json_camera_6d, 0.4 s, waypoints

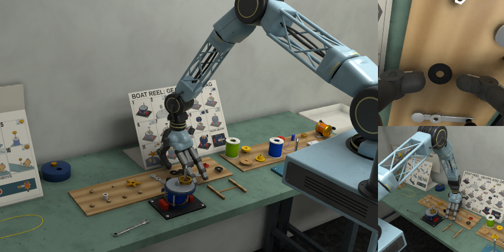R -55 168 1902, -7 92 40, 76 31 -58, 36, tips 0 -31 158, 30 124 157, 0 29 160, -30 124 157. Base. Camera 926, 7 -91 -40
{"arm": {"position": [-0.055, 0.168, 1.902], "rotation": [0.649, -0.257, 0.716, 0.757, 0.309, -0.576], "gripper": 0.036, "thumb": [0.000, -0.031, 0.158], "index": [0.030, 0.124, 0.157], "middle": [0.000, 0.029, 0.160], "ring": [-0.030, 0.124, 0.157]}, "base": [0.000, 0.000, 0.000]}

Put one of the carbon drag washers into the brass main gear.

{"arm": {"position": [-0.054, 0.177, 1.907], "rotation": [0.649, -0.257, 0.716, 0.757, 0.309, -0.576], "gripper": 0.036, "thumb": [0.000, -0.031, 0.158], "index": [0.030, 0.124, 0.157], "middle": [0.000, 0.029, 0.160], "ring": [-0.030, 0.124, 0.157]}, "base": [0.000, 0.000, 0.000]}
